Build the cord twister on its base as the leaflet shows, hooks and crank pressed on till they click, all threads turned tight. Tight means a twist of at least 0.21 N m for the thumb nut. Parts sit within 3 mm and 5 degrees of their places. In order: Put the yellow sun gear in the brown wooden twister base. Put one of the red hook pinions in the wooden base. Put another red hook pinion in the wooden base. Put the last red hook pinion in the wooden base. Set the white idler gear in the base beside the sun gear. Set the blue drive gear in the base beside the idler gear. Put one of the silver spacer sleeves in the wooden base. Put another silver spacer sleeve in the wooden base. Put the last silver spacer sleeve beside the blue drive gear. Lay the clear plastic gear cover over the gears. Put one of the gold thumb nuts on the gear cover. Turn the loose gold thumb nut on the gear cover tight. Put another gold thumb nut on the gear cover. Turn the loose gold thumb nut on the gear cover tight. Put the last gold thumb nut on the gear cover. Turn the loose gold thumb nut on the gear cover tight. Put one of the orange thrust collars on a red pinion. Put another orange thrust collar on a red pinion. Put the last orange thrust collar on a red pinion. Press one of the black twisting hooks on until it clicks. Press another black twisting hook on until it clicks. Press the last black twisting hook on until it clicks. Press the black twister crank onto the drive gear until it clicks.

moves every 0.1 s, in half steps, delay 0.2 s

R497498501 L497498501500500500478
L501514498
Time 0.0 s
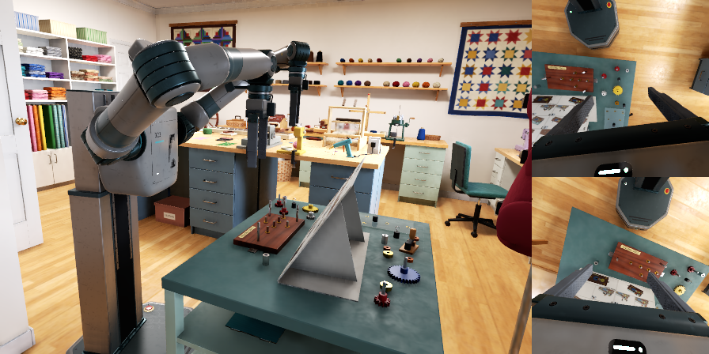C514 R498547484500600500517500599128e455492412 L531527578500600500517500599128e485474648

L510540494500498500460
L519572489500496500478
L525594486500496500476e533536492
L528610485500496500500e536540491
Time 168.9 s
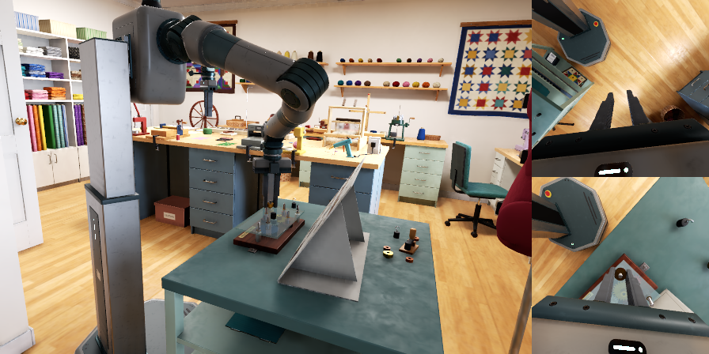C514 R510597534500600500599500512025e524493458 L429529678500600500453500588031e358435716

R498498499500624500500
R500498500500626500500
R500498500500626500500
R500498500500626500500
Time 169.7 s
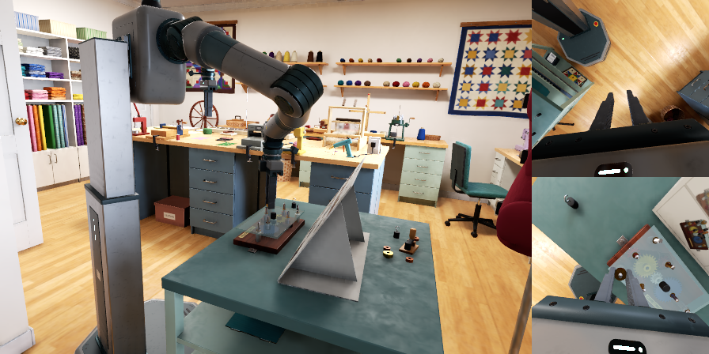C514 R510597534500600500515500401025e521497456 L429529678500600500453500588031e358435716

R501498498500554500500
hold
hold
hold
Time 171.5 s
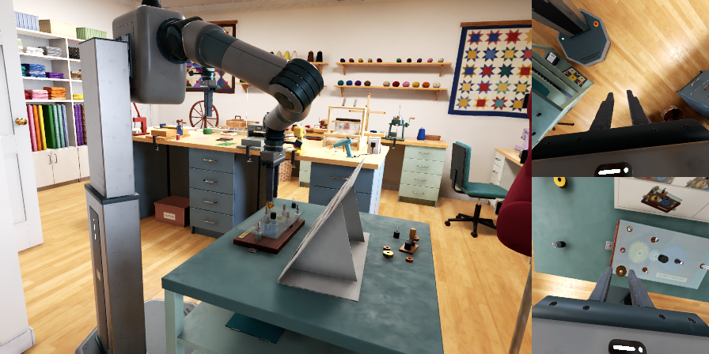C514 R512588534500600500466500406037e520494454 L429529678500600500453500588031e358435716

R585490536500460500500
R590508538500456500500
R593520537498454499500
R593524537498454499500e524528550
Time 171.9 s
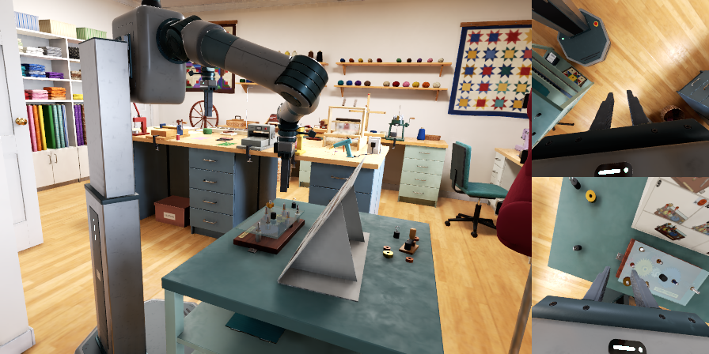C514 R524582540500600500486500401048e523491457 L429529679500600500453500588031e358435716

R593526537501454498500e525524553
R592528539501454498500
R594528540501454498500
R594530540501454498500
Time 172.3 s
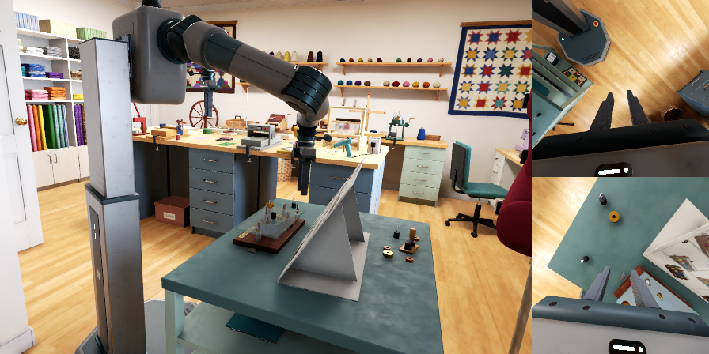C514 R542587547499600500515500401048e527496465 L429529678500600500453500588031e358435716

R593528537501454498500
R589528537501456498500
R580528533501462498500
R566530529501468498500
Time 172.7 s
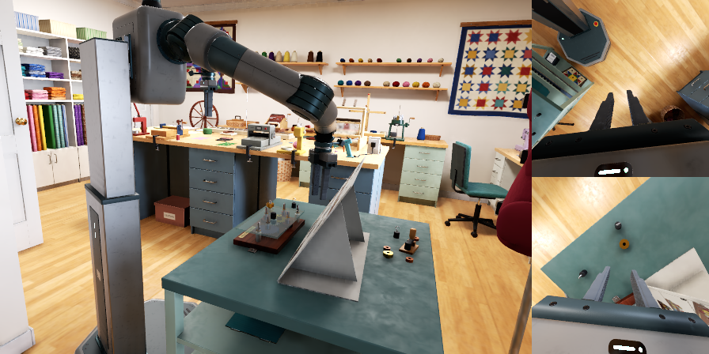C514 R558593554499600500542500409048e531500475 L429529679500600500453500588031e358435715

R547534519501478498500
R529534510499486497500
R512524504499492497500
hold
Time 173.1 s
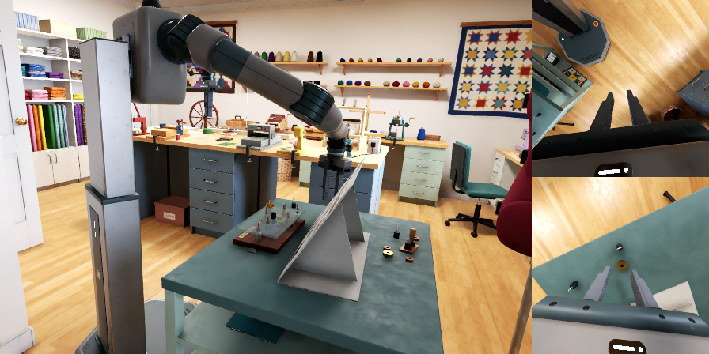C514 R570599559499600500558501418048e534504485 L429529679500600500453500588031e357435715

hold
hold
R498498499
hold
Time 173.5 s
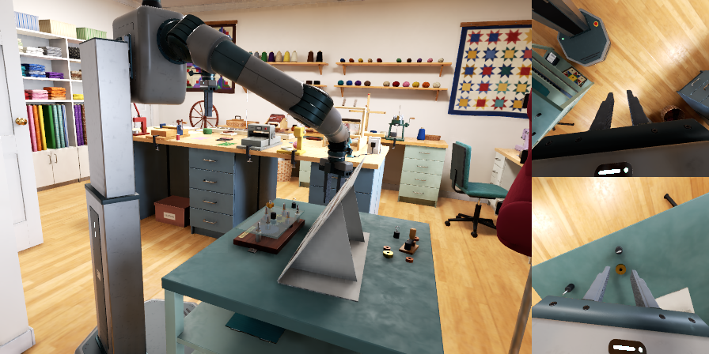C514 R571601559500600500560500420048e534506487 L429529678500600500453500588031e357435715

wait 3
R498498499
hold
hold
R498512499
R499524497
R497534496
R497534496
R496530498
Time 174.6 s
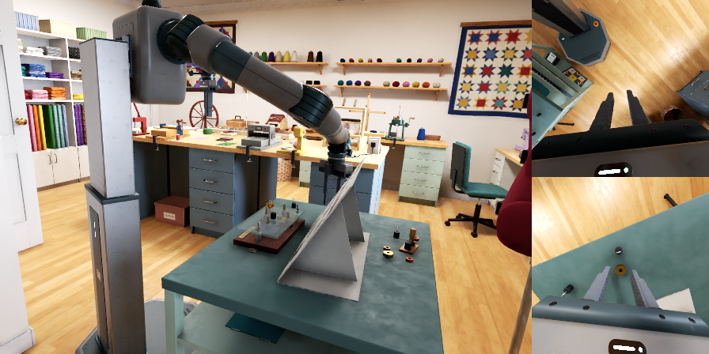C514 R571603559500600500560500420048e533507488 L429529678500600500453500588031e357435715

R498524499501500498500
R498514499
hold
hold
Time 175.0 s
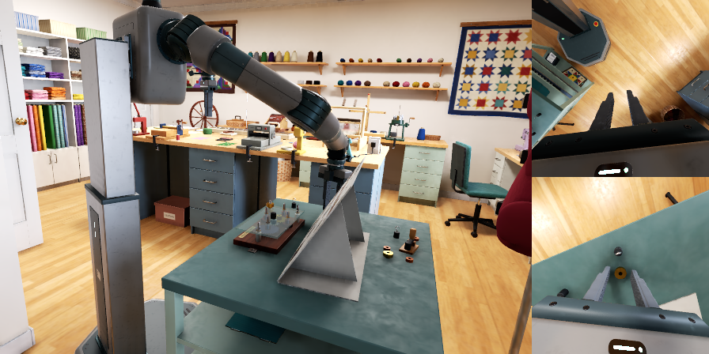C514 R571609558500600500560500420048e532510489 L429529678500600500453500588031e357435715

hold
R498498499500500500460
R498498499500500500460
R498498499500500500463
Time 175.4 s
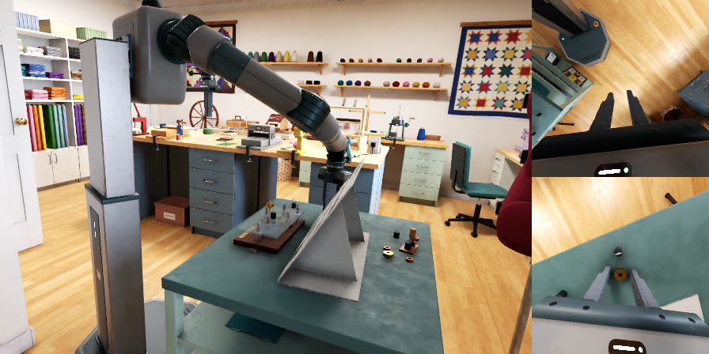C514 R571610558500600500560500420048e532510489 L429529678500600500453500588031e357435715

hold
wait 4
R495478497500494500500
R488458492500486500500
R479448480500468500500
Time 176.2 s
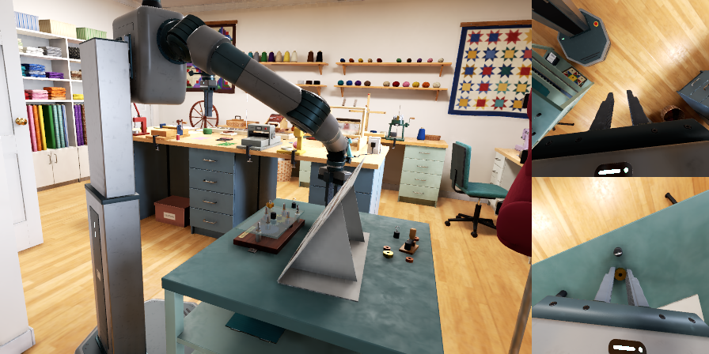C514 R571610558500600500560500420025e532510489 L429529679500600500453500588031e357435715

R466452470502450501500
R456458458502432501500
R448462452499422502500
R445466448499416502500
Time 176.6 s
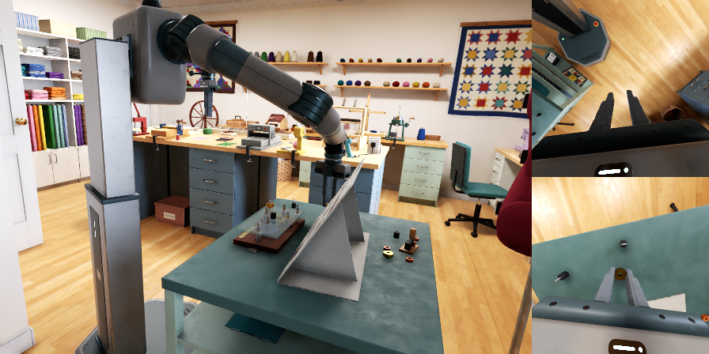C514 R567602555501600500576500435025e532505483 L429529679500600500453500588031e357435715

R445466448499412502500
R445468448499412502500
R445466450499412502500
R444466447499412502500
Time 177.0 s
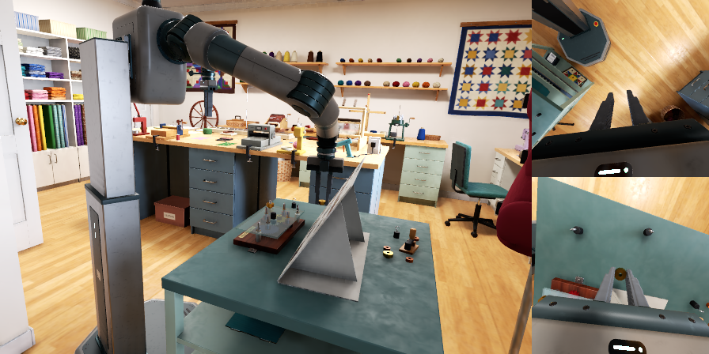C514 R558596546501600500598500481025e531498472 L429529678500600500453500588031e357435715

R444466447499412502500
R444468447500412500500
R444470447500414500500
R445472448499416502500
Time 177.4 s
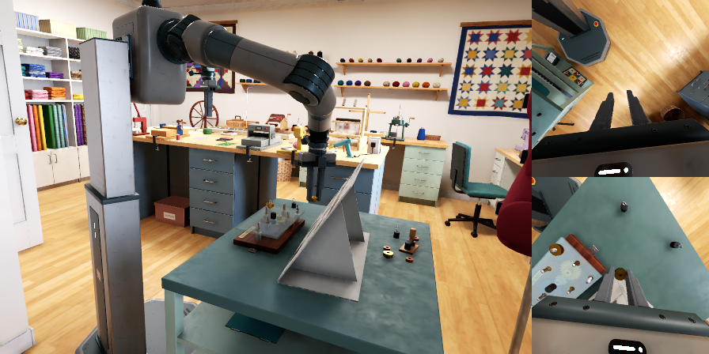C514 R548590537500600500594500535025e528490463 L429529678500600500453500588031e358435716

R448476452499420502500
R453486459499428502500
R460500464499438502500
R470512474499454502500
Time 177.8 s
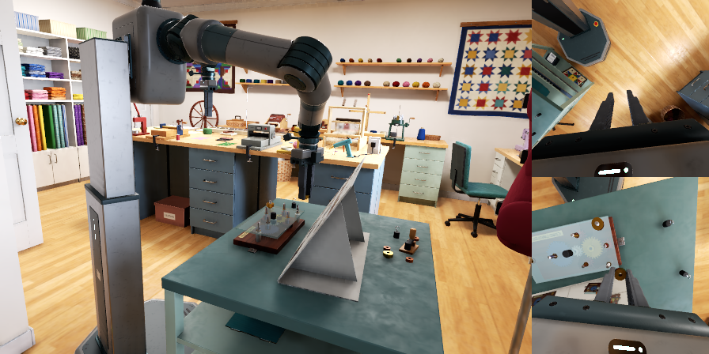C514 R539586528500600500564500577025e524481454 L429529678500600500453500588031e358435716

R479520483500470500500
R489516490500484500500
hold
R496500498
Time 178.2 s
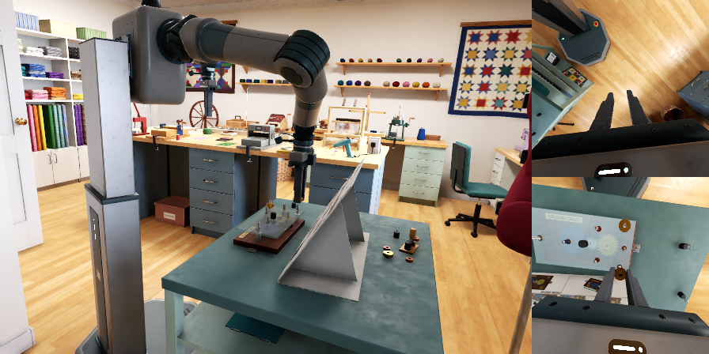C514 R534588524500600500541500591025e522479451 L429529678500600500453500588031e358435716

hold
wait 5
R498502499
R498504499
R497508501
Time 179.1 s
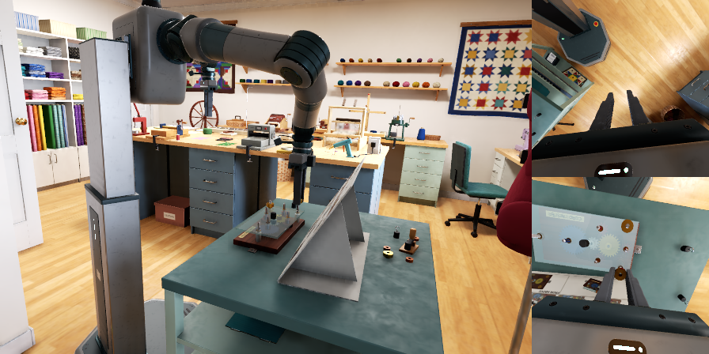C514 R534589523500600500540500592025e522479451 L429529678500600500453500588031e358435716

R497508501
R497508501
R498508499
R498506499
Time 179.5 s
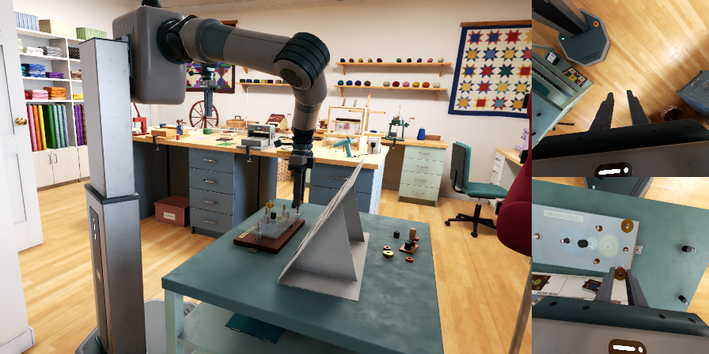C514 R534591523500600500540500592025e522480451 L429529678500600500453500588031e358435715

R498504499
hold
hold
hold
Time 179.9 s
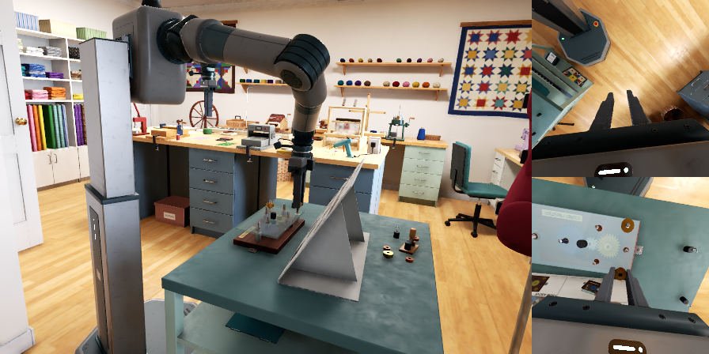C514 R534592523500600500540500592025e522481451 L429529678500600500453500588031e358435715

R498508499
R498516499e506506510
R498522499
R497518501501508498500
R498512499500544500500
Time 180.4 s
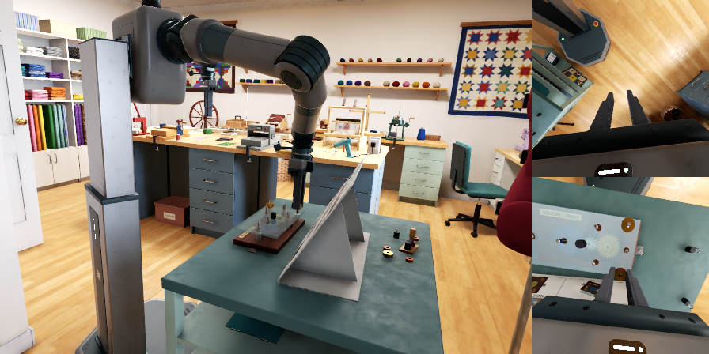C514 R534594523500600500540500592025e522481452 L429529678500600500453500588031e358435716

R498506499500588500500
R498504499500618500500
R498504499500628500500
R498502499500632500500
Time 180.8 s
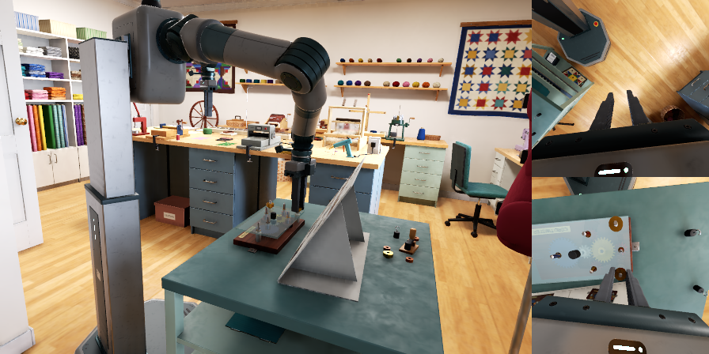C514 R534596523500600500567500574025e523482453 L429529678500600500453500588031e358435716

R498502499500632500500
R498502499500632500500
R498502499500632500500
R498502499500632500500e501506503
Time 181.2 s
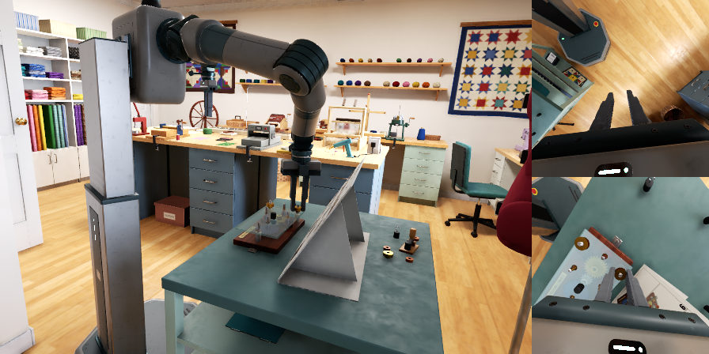C514 R534596523500600500600500504025e522483452 L429529678500600500453500588031e358435716

R500502500500632500500
R500502500500632500500
R500502500500632500500
R500502500500632500500
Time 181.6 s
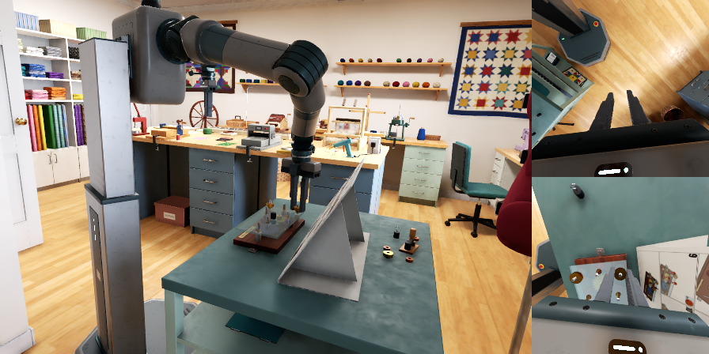C514 R534596523500600500572500431025e522484452 L429529678500600500453500588031e358435716

R500502500500632500500
R500502500500632500500
R500502500498632499500
R500502500498632499500e501506503
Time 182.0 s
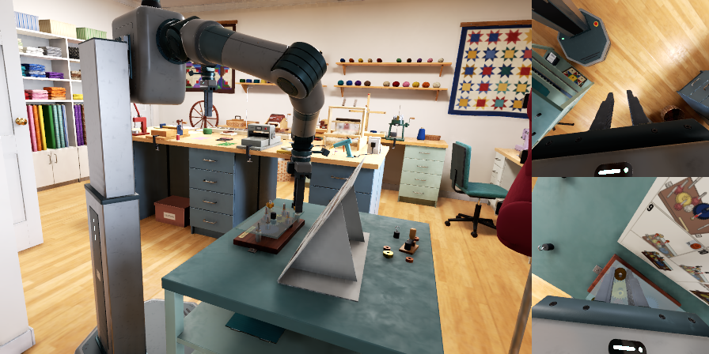C514 R534596523500600500500500400025e521485451 L429529678500600500453500588031e358435716

R500502500500632500500
R498502499500634500500
R498502499500626500500
R499502497500588500500
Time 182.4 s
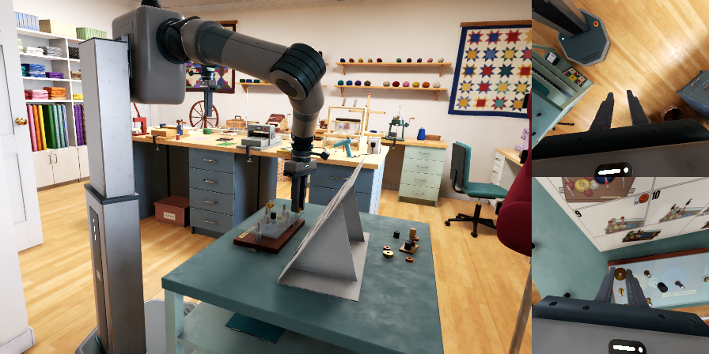C514 R534596523500600500428500431025e521486451 L429529678500600500453500588031e358435716

R498502499500544500512
hold
R498500499500496500500
R498498499500458500500
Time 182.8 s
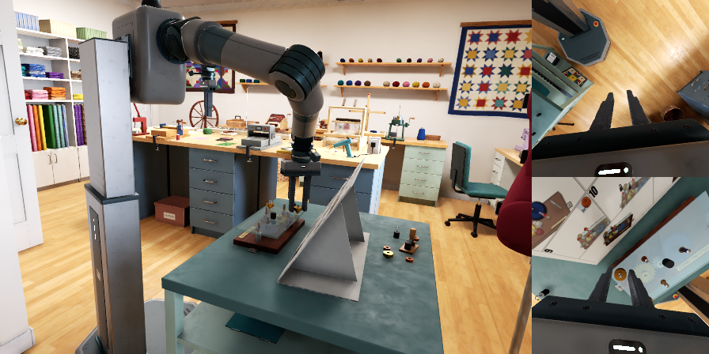C514 R534596523500600500404500472037e520487451 L429529678500600500453500588031e358435716

R498496499500416500500
R498496499500386500500
R498498499500374500500
R498498499501372498500
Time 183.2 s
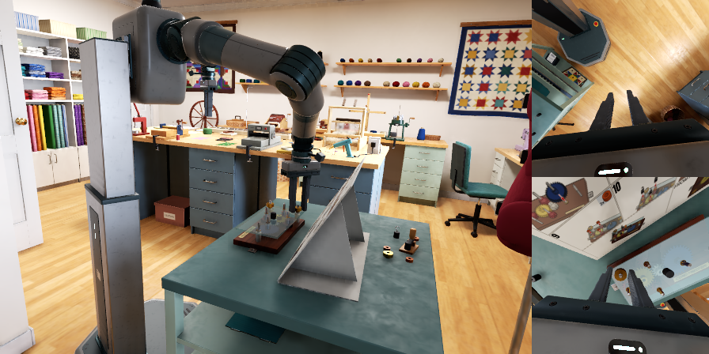C514 R534596523500600500417500444037e520487451 L429529678500600500453500588031e358435716

R498498499501372498500
R498498499500372500500
R498498499500372500500
R499498502500374500500e508494506
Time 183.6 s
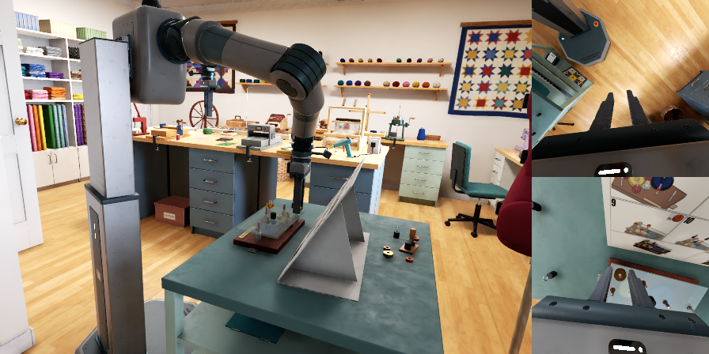C514 R534596523500600500480500402037e520486451 L429529678500600500453500588031e358435716

R497498501500374500500
R497498501500372500500
R498498499500372500500
R498498499500372500500
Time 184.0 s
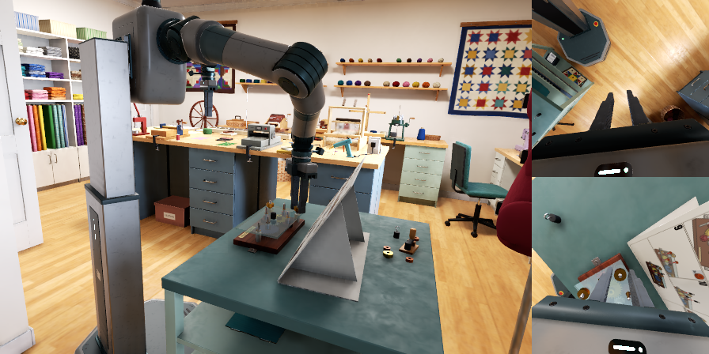C514 R534596524500600500555500417037e521485452 L429529678500600500453500588031e358435716

R498498499500374500500
R498498499502374501500
R498498499502372501500
R498498499500372500500
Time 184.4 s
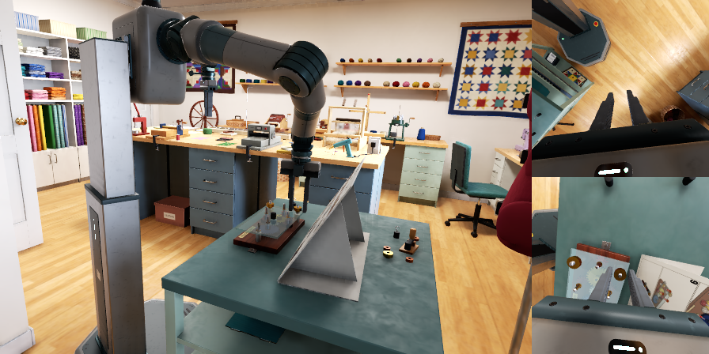C514 R534596523500600500598500480037e522484452 L429529678500600500453500588031e358435716

R496498498500372500500
R497498501500372500500e509494509
R498498499500372500500
R498498499500374500500
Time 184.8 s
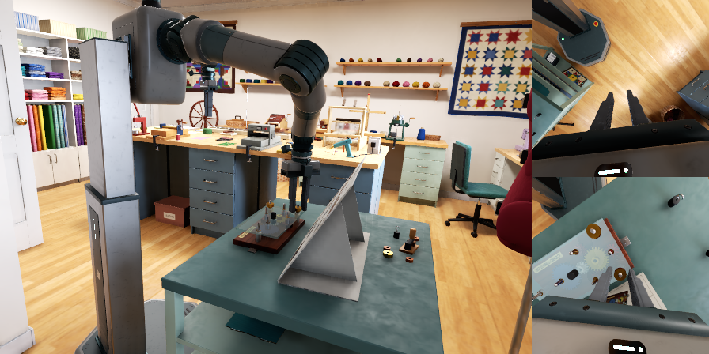C514 R534596523500600500583500556037e522484452 L429529678500600500453500588031e358435715

R498498499500374500500
R497498501500374500500
R498498499500372500500
R496498498500372500500
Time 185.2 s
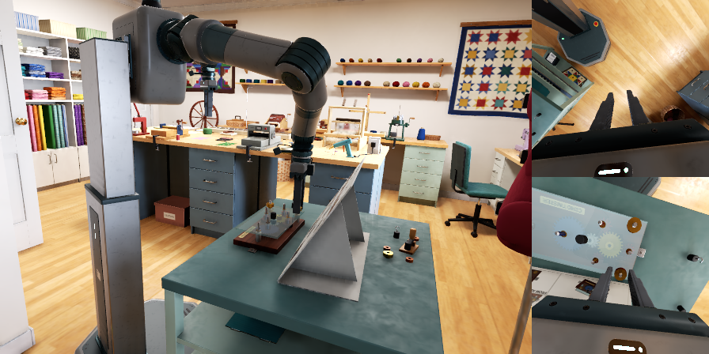C514 R534596523500600500520500598037e523482453 L429529678500600500453500588031e358435716

R498498499500372500500
R497498501500372500500
R497498501500380500500
R498498499500416500500
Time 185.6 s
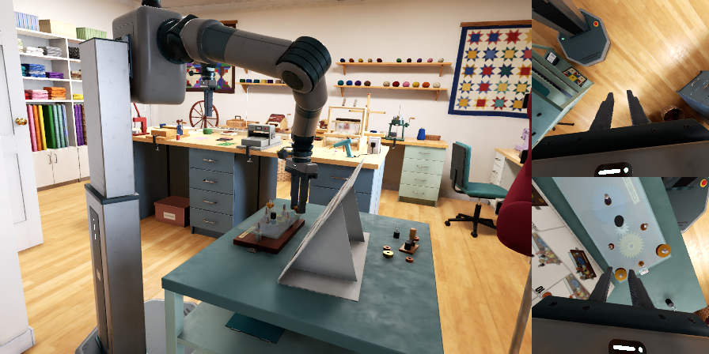C514 R534596523500600500445500583037e523482453 L429529678500600500453500588031e358435716

R498498499
hold
R498498499500498500463
hold
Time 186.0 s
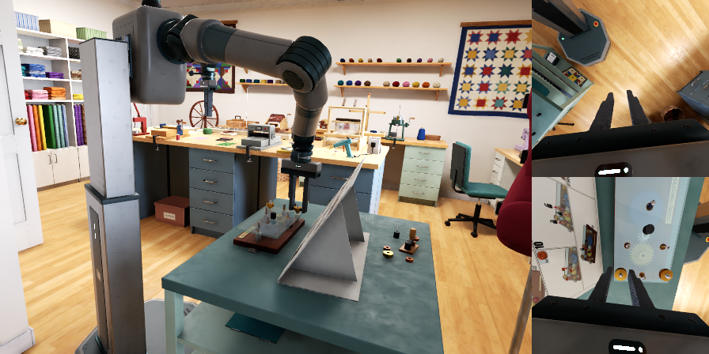C514 R534596523499600500413500549037e524481453 L429529678500600500453500588031e358435716

R498498499
hold
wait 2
R498498499498544499500
R498498499498588499500
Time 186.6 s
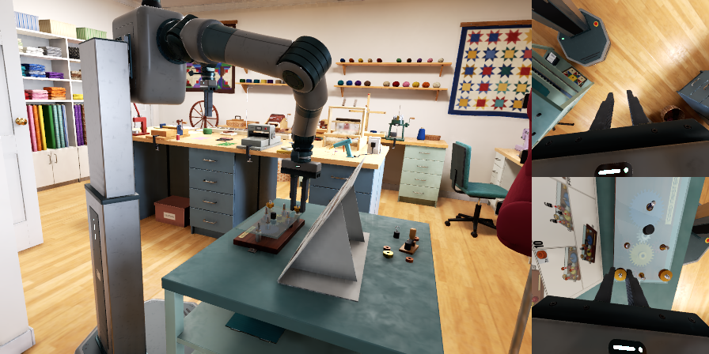C514 R534596523499600500413499549025e524482453 L429529678500600500453500588031e358435716

R498500499500620500500e501502503
R498500499500628500500
R498500499500630500500
R498498499498630499500
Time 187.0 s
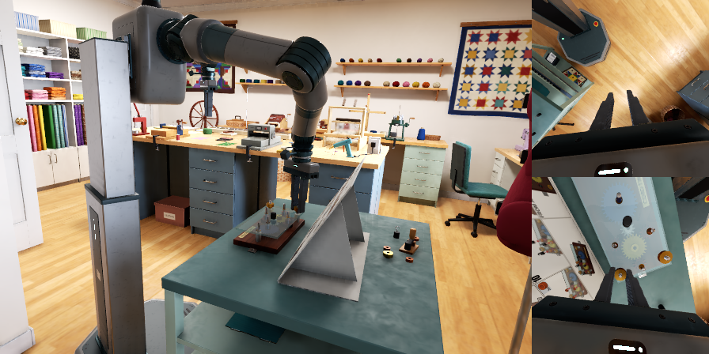C514 R534596523499600500449499586025e523482453 L429529678500600500453500588031e358435716

R498498499498630499500
R498498499500630500500
R498498499500628500500
R498500499500628500500
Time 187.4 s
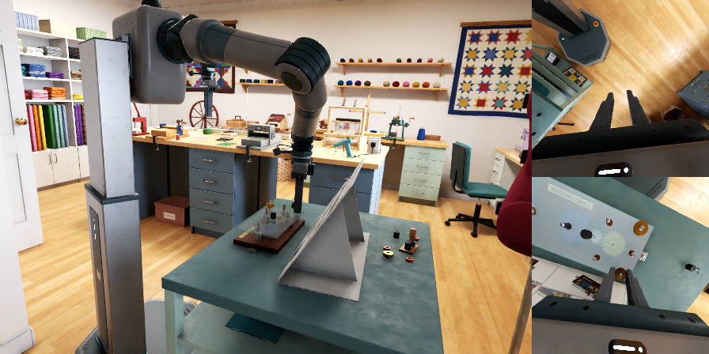C514 R534596523500600500526500597025e523482453 L429529678500600500453500588031e358435716

R498500499500630500500
R498500499500630500500
R498500499500630500500e503502504
R498500499500630500500
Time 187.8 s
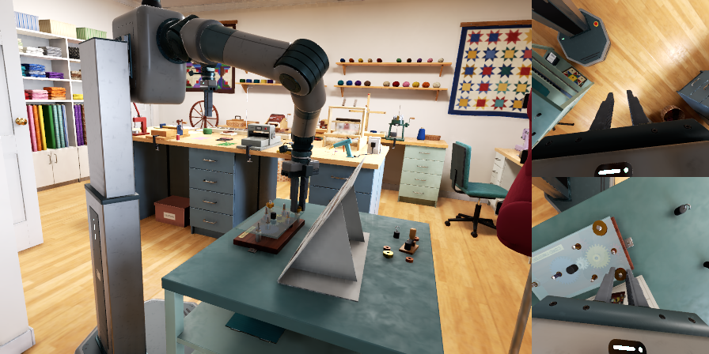C514 R534596523500600500587500549025e522483452 L429529678500600500453500588031e358435716

R498498499500630500500
R498498499500630500500
R498498499500628500500
R500498500500628500500
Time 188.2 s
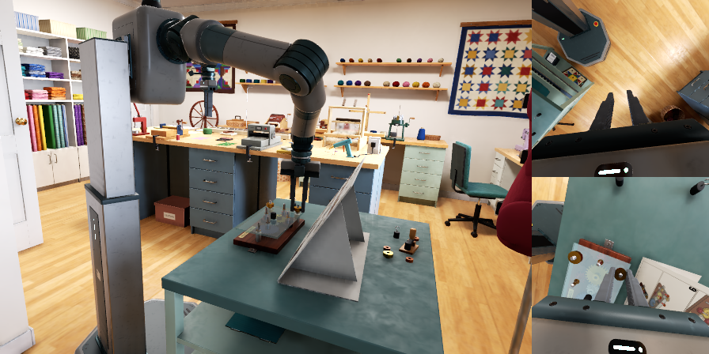C514 R534596523500600500596500472025e522483452 L429529678500600500453500588031e358435716

R500498500500630500500
R500498500500630500500
R500500500500630500500
R500500500500630500500
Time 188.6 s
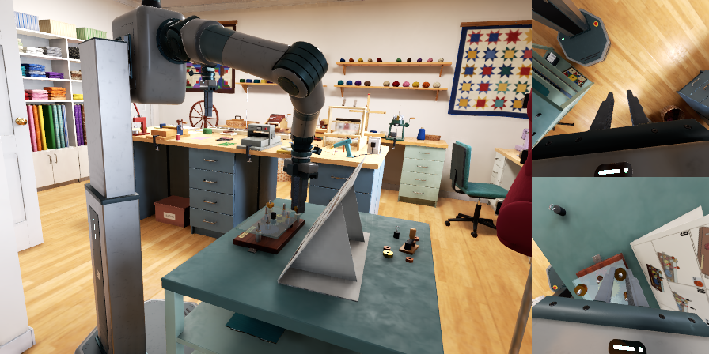C514 R534596523500600500547500412025e521485452 L429529678500600500453500588031e358435716

R500500500500630500500
R498500499500630500500e501504503
R498498499500630500500
R498498499500630500500
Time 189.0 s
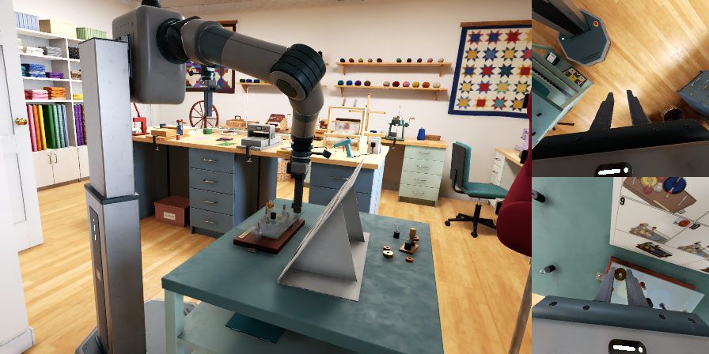C514 R534597523500600500470500405025e520486451 L429529678500600500453500588031e358435716

R498498499500628500500
R498498499500622500500
R498498499500584500500
R498498499500544500512
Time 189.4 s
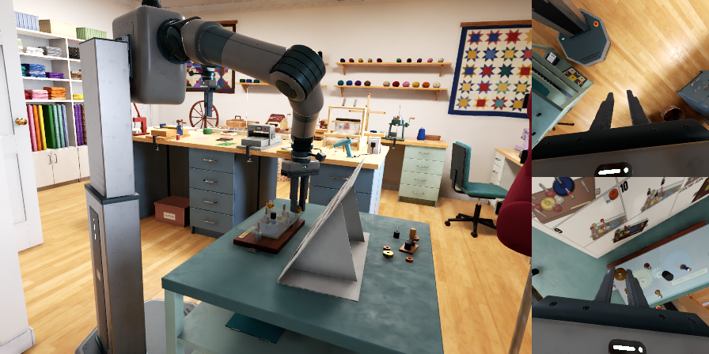C514 R534597523500600500411500454025e520487451 L429529679500600500453500588031e358435716

hold
hold
R498500499
R498500499500492500500
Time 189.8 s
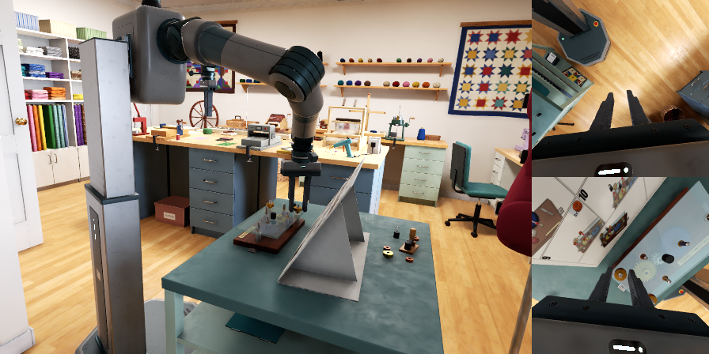C514 R534597523500600500402500482037e520487451 L429529678500600500453500588031e358435716

R498498499500456500500
R497498501500414500500
R497498501500384500500
R497498501500374500500
R498498499500374500500
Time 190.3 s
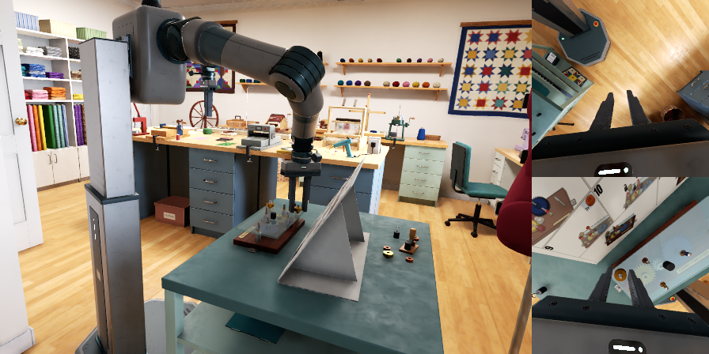C514 R534597523500600500409500459037e520487451 L429529678500600500453500588031e358435716

R498498499500374500500
R498498499501372498500e508490506
R498498499500372500500
R498498499500372500500
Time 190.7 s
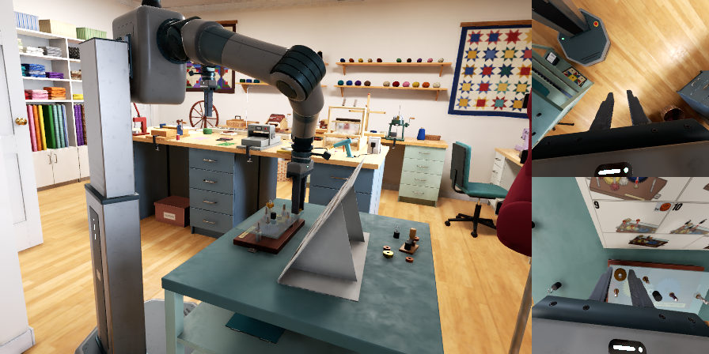C514 R534597523500600499463499407037e520487451 L429529678500600500453500588031e358435716

R498498499500374500500
R498498499502374501500
R498496499502372501500
R498498499500372500500
